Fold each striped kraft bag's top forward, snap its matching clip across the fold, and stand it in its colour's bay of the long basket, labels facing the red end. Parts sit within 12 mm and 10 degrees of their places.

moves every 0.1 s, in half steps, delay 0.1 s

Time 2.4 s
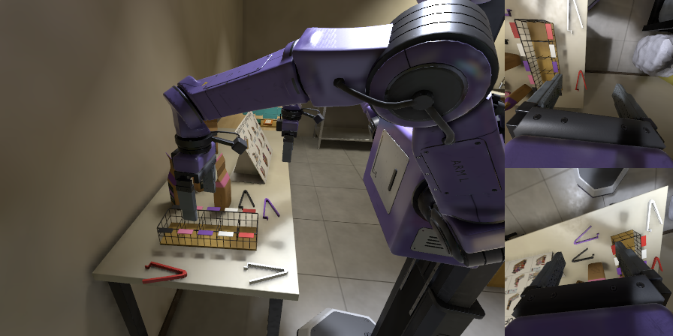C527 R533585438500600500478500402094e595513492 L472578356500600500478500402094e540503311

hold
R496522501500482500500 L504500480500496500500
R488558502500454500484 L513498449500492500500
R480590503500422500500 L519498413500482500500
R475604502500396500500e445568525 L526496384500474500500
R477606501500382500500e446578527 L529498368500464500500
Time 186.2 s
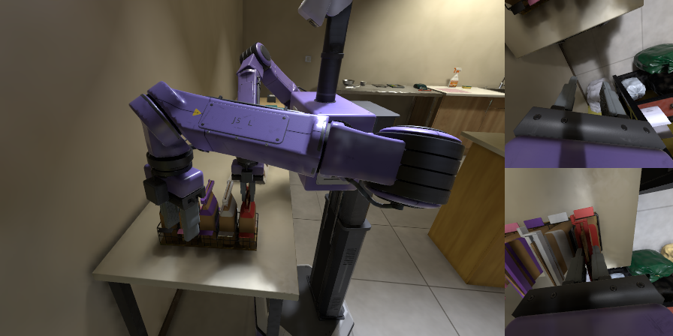C527 R498610407501600500600499493016e503512478 L468577335499600500581500442044e549532316

R500476500496500494500
R500466500492500492500
R500464502492500492500
R500472502
hold
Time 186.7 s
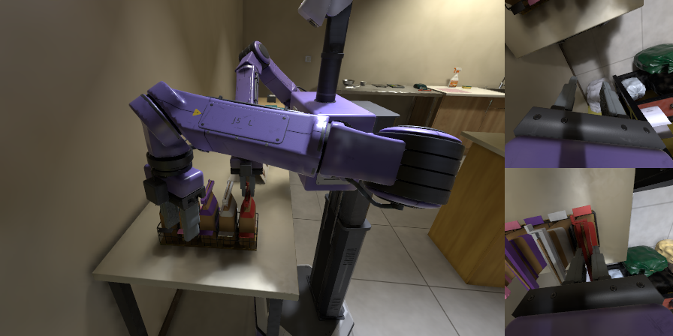C527 R498604407505600495600494493016e502510483 L468577335499600500581500442044e549532316

hold
hold
hold
hold
R500500502500500500512
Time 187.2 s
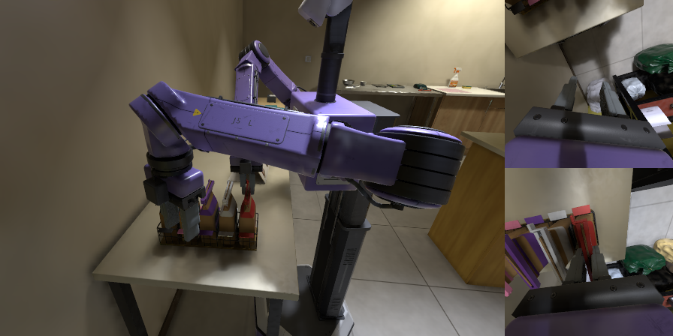C527 R498604407506600495600494493016e502510483 L468577335499600500581500442044e549532316

hold
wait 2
R500498500
R500480500504500506500
R500454500509500512522
R500432500509500512500
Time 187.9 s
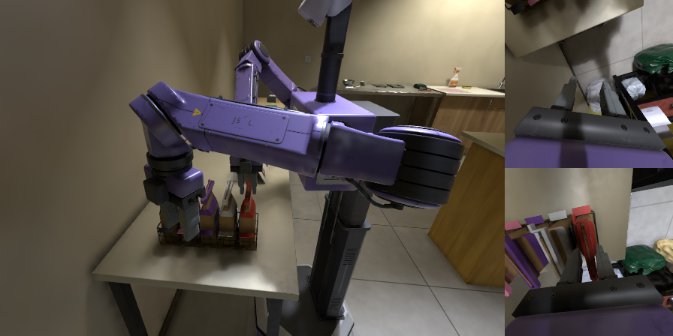C527 R498602407504600497600496493028e504508483 L467577335499600500581500442044e549532316

R502428500e523474509
R502446500e509486512
R500472502
hold
R498498500
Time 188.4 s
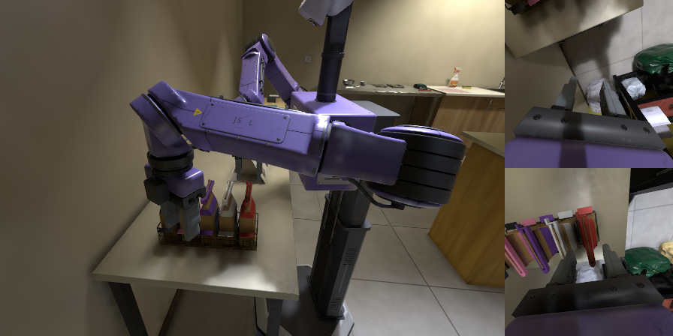C527 R499591407500600500600500493050e507505485 L468577335499600500581500442044e549532316

hold
R500498500500500500540
R491484519500500500540
R480464541500500500540
R467442566500500500540
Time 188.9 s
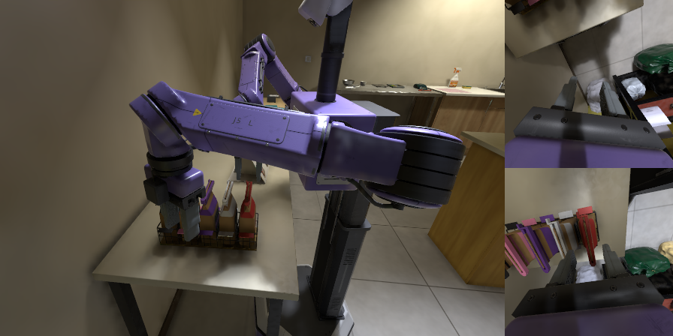C527 R498590408500600500600500493050e507504487 L468577335499600500581500442044e549532316

R462430580500500500540
R464434576500500500530
R471448560
R484470537
R491484517
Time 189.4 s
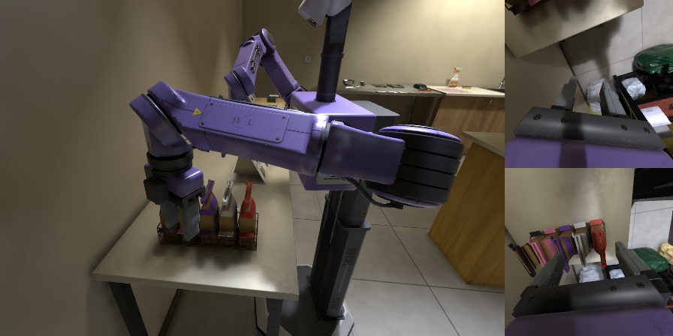C527 R491577422500600499600500493094e509500502 L468577335499600500581500442044e549532316

hold
hold
hold
hold
hold
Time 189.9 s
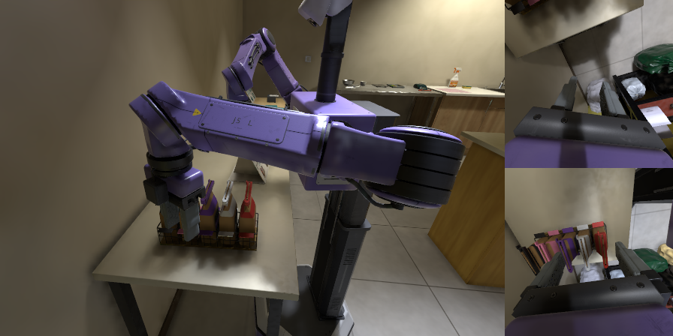C527 R490576423500600500600500493094e509500503 L468577335499600500581500442044e549532316

hold
hold
hold
hold
hold
